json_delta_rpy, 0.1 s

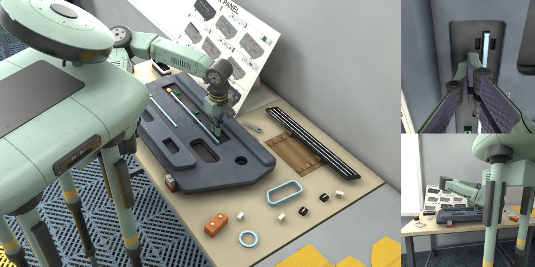R 572 -120 886, 0 0 -100, -95 32 0, 0. Base. Camera -319 -746 1903, 57 45 -69, 62 -79 0

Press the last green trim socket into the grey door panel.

{}
